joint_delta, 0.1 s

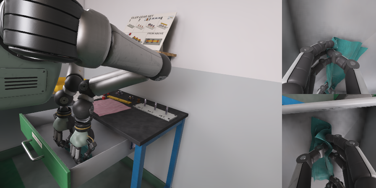R joints 83 5 -123 127 -66 -26 28, 244 -43 700, 0 0 -100, -100 -1 0, 1, tips 0 -10 145, 23 1 145, 0 9 148, -23 -2 145. L joints 82 18 -127 134 -66 -32 22, 241 115 700, 1 1 -100, 100 -1 1, 0, tips 0 5 145, 23 2 144, 0 -11 148, -23 3 144. Torso joints 666. Base. Camera -30 -536 1153, 76 60 -25, 64 -76 11

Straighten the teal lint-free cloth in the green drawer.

R497498499500500497503499t500513494i500498499m500490496r500498499 L497498498500499497503500t500488493i500500500m500512496r500502499 B500500500
